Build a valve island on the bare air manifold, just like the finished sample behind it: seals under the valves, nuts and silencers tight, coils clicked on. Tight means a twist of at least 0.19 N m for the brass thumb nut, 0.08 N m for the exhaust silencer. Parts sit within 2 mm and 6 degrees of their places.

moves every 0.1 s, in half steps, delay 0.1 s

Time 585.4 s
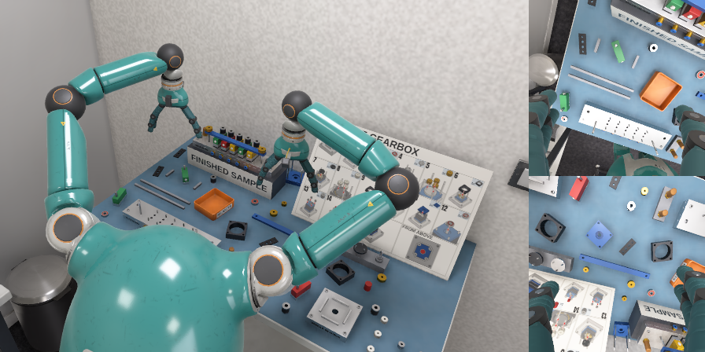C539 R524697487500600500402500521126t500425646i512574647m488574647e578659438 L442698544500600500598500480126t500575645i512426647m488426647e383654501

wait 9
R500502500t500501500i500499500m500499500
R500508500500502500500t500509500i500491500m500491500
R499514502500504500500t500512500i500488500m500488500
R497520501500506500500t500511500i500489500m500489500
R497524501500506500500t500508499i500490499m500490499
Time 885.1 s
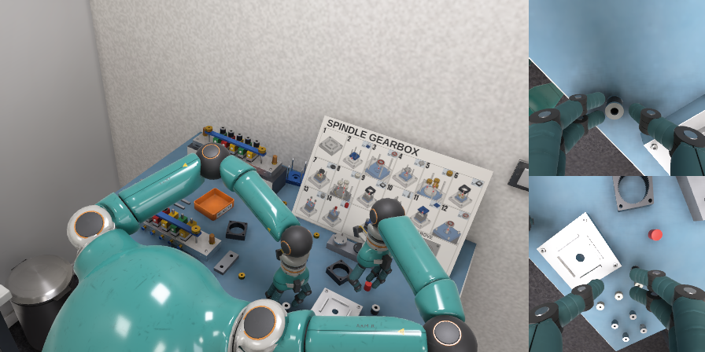C539 R574729431500600500588500548028t500477645i512522647m488522647e585676356 L527751428500600500595500531026t500522645i512479646m488479647e476678481

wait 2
Lt500496500i500504500m500505500
hold
Lt500496500i500504500m500505500
Lt500496500i500504500m500506500
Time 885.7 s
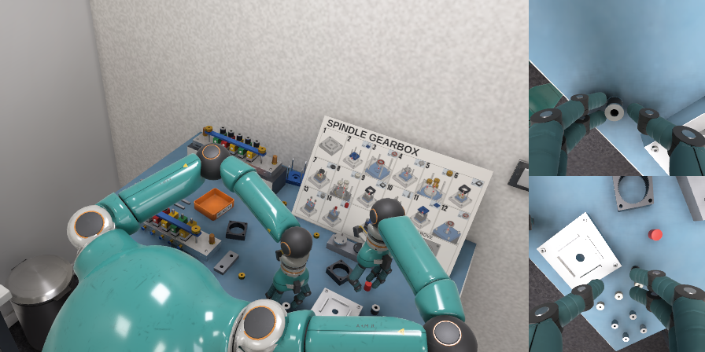C539 R574729431500600500588500548028t500477645i512522647m488522647e585676356 L527752429500600500595500532019t500519645i512482646m488483647e476678481

Lt500496500i500504500m500505500
Lt500496500i500504500m500506499
Lt500501500i500504500m500501499
Li500502500
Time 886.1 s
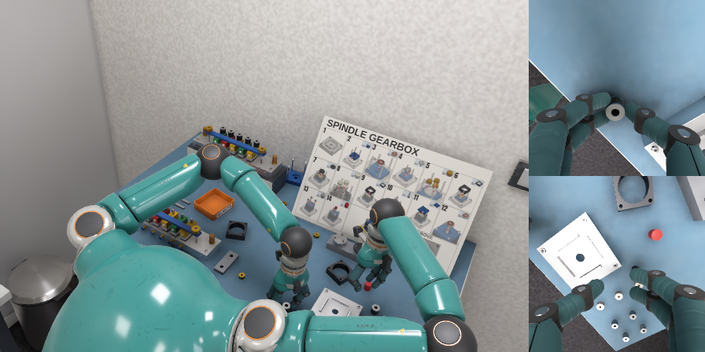C539 R574729431500600500588500548028t500477645i512522647m488522647e585676356 L527752428500600500595500531013t500516646i512486647m488486647e476678481

Lt500494498i500503499m500505498
L500500500t500488496i500505498m500508498
L500494500m500508498
L495466502498498499500i500506498
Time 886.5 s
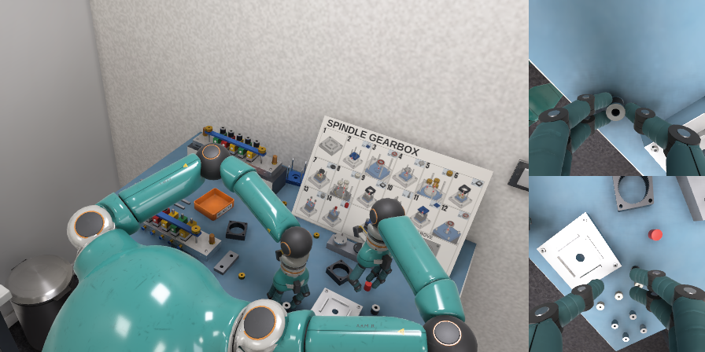C539 R574729431500600500588500548028t500477645i512522647m488522647e585676356 L527752429500600500595500532011t500515645i512487647m488487647e476678481

L487438510498496499500t500492497i500506497m500508497
L467434528500492500500
L445446547499488502500
L424454566499482502500t500491497i500507498m500509497
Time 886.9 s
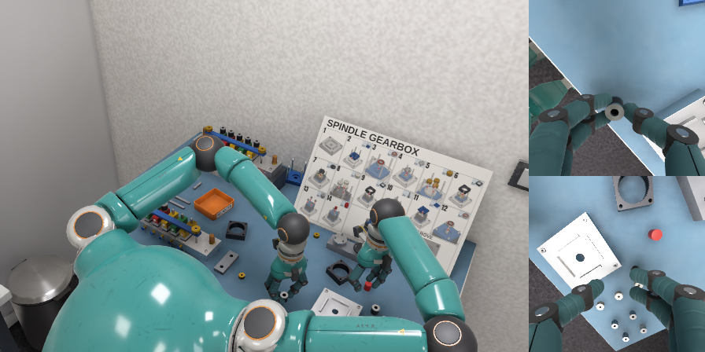C539 R574729430500600500588500548028t500477645i512522647m488522647e585676356 L524741431501600499594499535010t500515645i512487646m488487647e471672484

L410460578500478500500e402464568
L404466584500476500500t500490496
L401470585501476503500t500488495i500508497m500510496
L399474586501476503500i500509497m500511496
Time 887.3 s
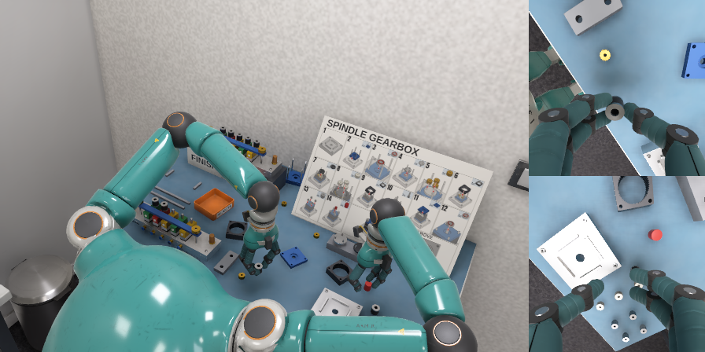C539 R574729431500600500588500548028t500477645i512522647m488522647e585676356 L503732450502600499586499551010t500515645i512487646m488487647e444665502

L399478585499476502500
L399480586499476502500i500509496
L401480585499476502500e359502519
L400482587499474502500e356506505
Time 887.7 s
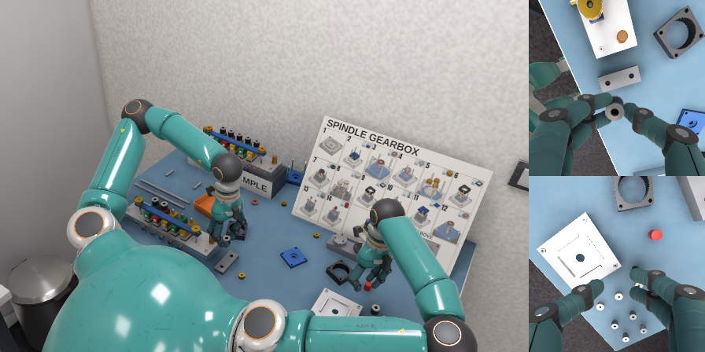C539 R574729431500600500588500548028t500477645i512522647m488522647e585676356 L484728466501600500577499563010t500514645i512487646m488488647e422665509

L400486587501476503500e360518495
L398492588501476503500e365524482
L401496585499476502500e371526472
L412500575499478502500e392524468
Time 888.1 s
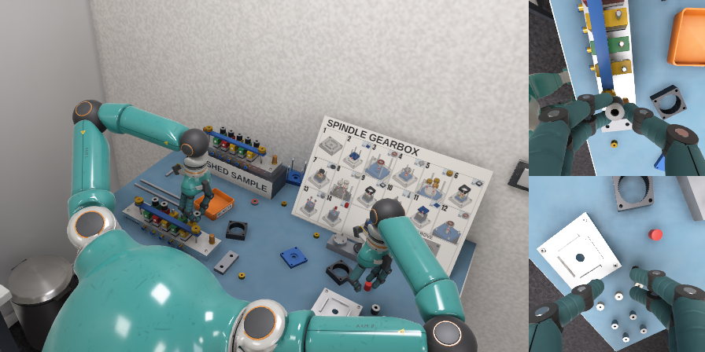C539 R574729431500600500588500548028t500477645i512522647m488522647e585676356 L459724487501600500562500578010t500514645i512487646m488488647e383670506

L427506563501482503500
L452520543502488501500
L475532524502494501500t500492497i500505498m500507497
L490524509
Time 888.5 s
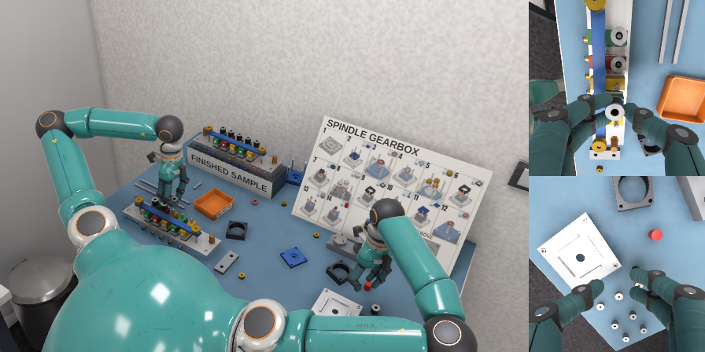C539 R574729431500600500588500548028t500477645i512522647m488522647e585675356 L445727498501600500553500585010t500514645i512487646m488488647e370674501

hold
Li500506498
hold
hold
L502506501
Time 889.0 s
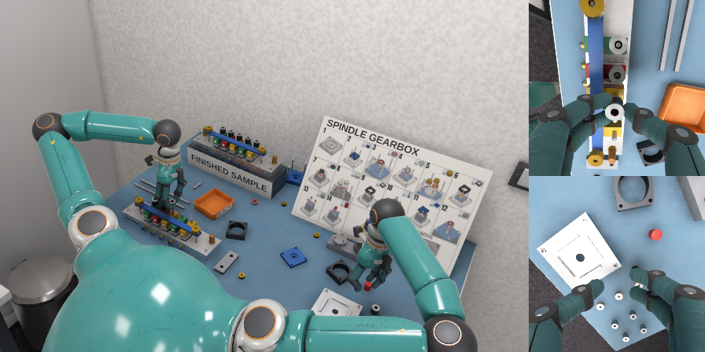C539 R574729431500600500588500548028t500477645i512522647m488522647e585675356 L445729499500600500553500585010t500514645i512487646m488487647e370675501

L502510501
L502512501
L500510500
L500510500
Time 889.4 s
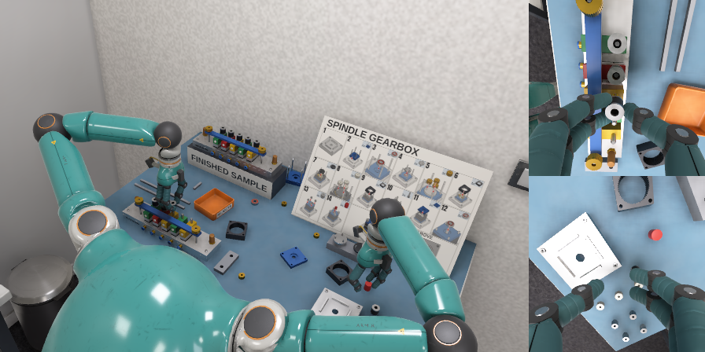C539 R574729431500600500588500548028t500477645i512522647m488522647e585675356 L445732499500600500553500585010t500514645i512487646m488487647e370675501

L500510500
L500510500
L500510500
L500510500
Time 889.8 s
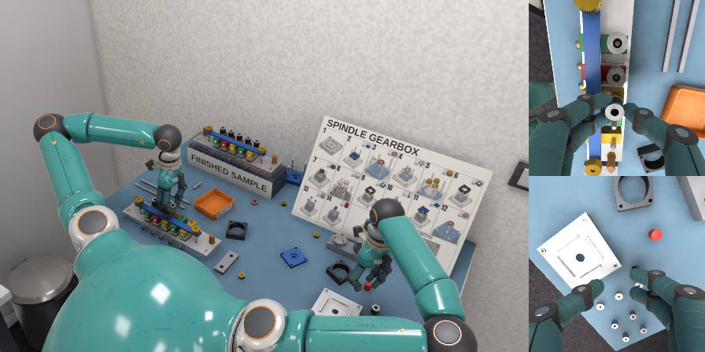C539 R574729431500600500588500548028t500477645i512522647m488522647e585675356 L445734499500600500553500585010t500514645i512487646m488487647e370676502

L500510500
L500510500
L500510500
L500510500
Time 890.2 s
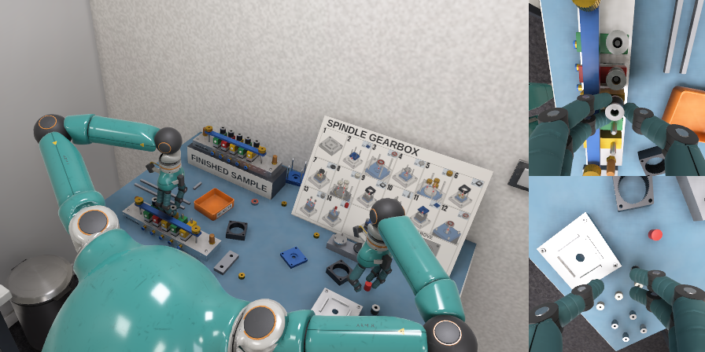C539 R574729431500600500588500548028t500477645i512522647m488522647e585675356 L445736499500600500553500585010t500514645i512487646m488487647e370676502

L500508500
L500500500t500490496i500507497m500508497
hold
hold
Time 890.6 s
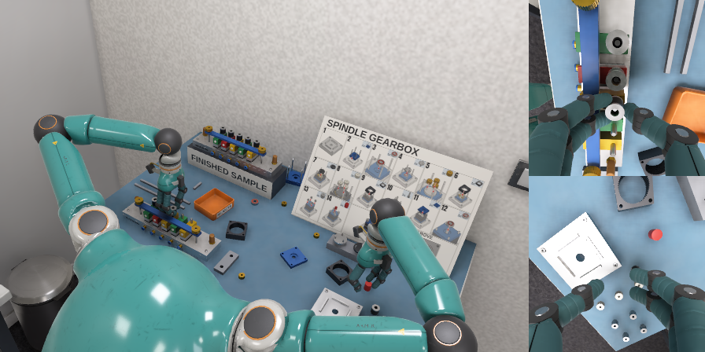C539 R574729431500600500588500548028t500477645i512522647m488522647e585675356 L445736499500600500553500585010t500514645i512487646m488488646e370676502

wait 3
L500506500t500489495i500508497m500509497
L500510500t500485493i500511496m500512495
L500514500t500484493i500512496m500513495
L500518500t500482492i500514495m500515494
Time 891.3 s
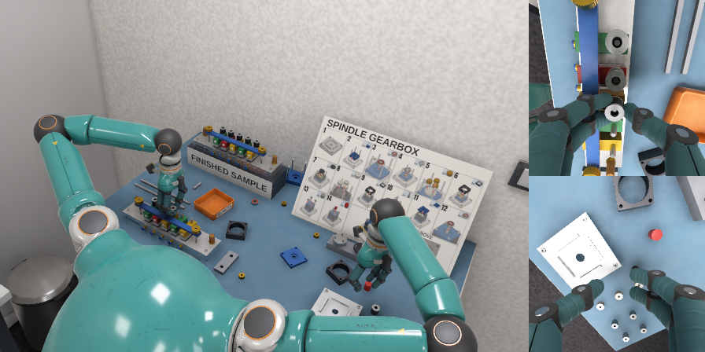C539 R574729430500600500588500548028t500477645i512522647m488522647e585675356 L445737499500600500553499585009t500514645i512487646m488488646e370677502

Lt500480490i500516493m500517493
Lt500479489i500517493
Li500516494m500517493
hold
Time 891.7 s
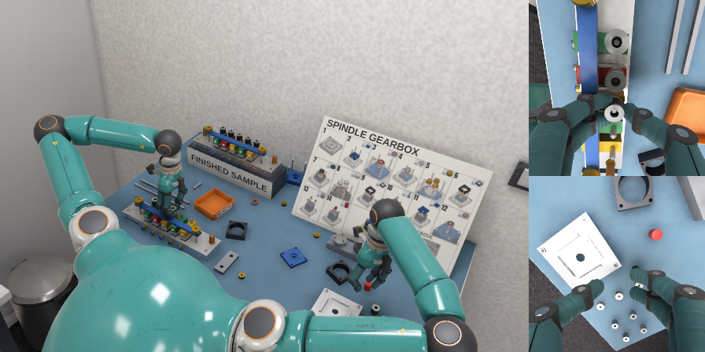C539 R574729430500600500588500548028t500477645i512522647m488522647e585675356 L445737499500600500553499585008t500513644i512487645m488489646e370677502

Lt500477488i500518492m500519491
L500508500t500475486i500520491m500521490
L500502500t500480490i500516494m500516493
Lt500493497i500506498m500505498
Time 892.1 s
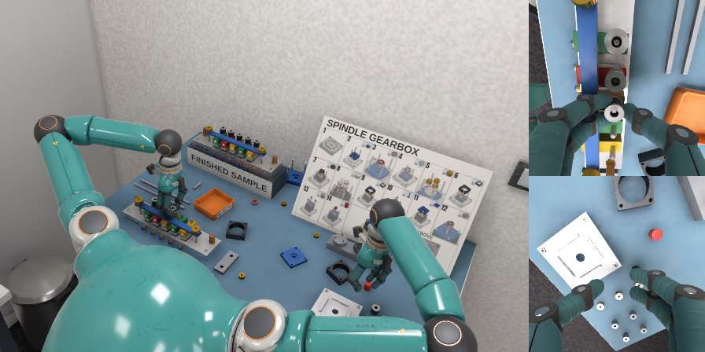C539 R574729430500600500588500548028t500477645i512522647m488522647e585675356 L445737499500600500553500585007t500513644i512487645m488489646e370677502

Lt500501500i500499500m500499500
Lt500502500i500498500m500498500
Lt500502500i500498500
Lm500499500
R504506500500498500500m500499500 L500496500
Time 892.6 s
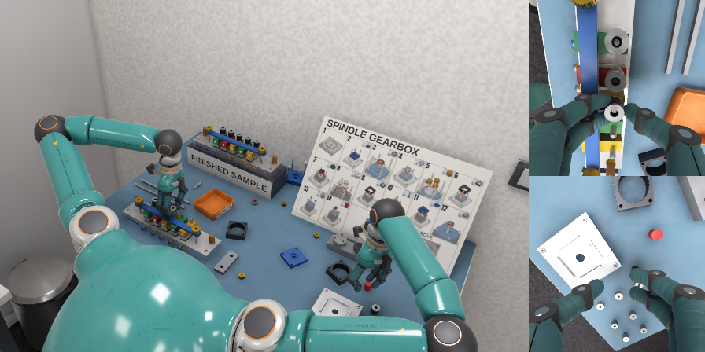C539 R574729431500600500588500548028t500477645i512522647m488522647e585675356 L445737499500600500553500585013t500516644i512485645m488487646e370677502

R527532498500488500500i500499500m500500499 L500468500
R552562495500478500500m500500499 L501440503
R554572494500476500500m500501500 L501436513t500499500
R541562495500482500500m500500501 L500448528t500500501m500498500
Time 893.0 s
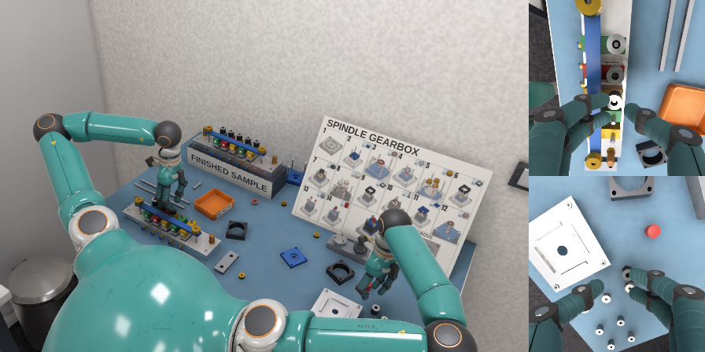C539 R581738430500600500582500557027t500477645i512522647m488521646e585677355 L445729500500600500553500585014t500516644i512484646m488486646e370675502

R520536497500490500500 L497476555t500501500i500499500m500497500
R507512499 L497500583t500502501i500499501
L495518604
L496524613e514508512
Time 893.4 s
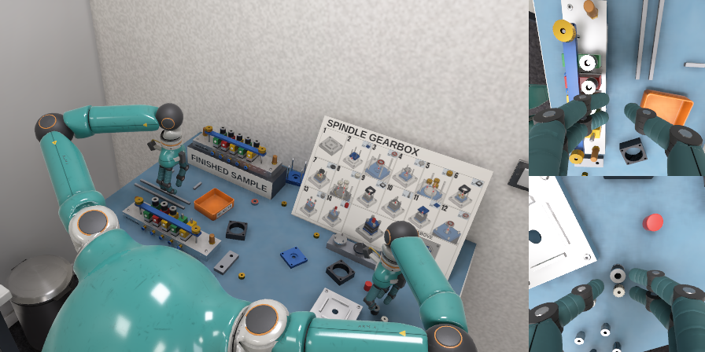C539 R585744429500600499578500562027t500477645i512521647m488521647e586679354 L445725514500600500553500585017t500517645i512483646m488483646e371675502

L495522597t500501500
L497514572
L499510540
hold
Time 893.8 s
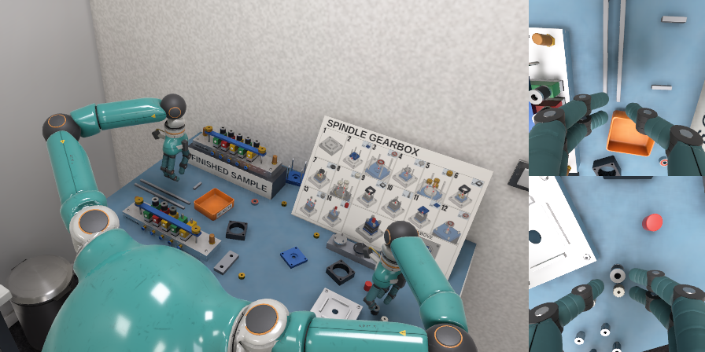C539 R585744429500600500578500562027t500477645i512521647m488521647e586679354 L444729532500600499553501585018t500518645i512483647m488483646e374677505

R500500500 L500500500
hold
hold
hold
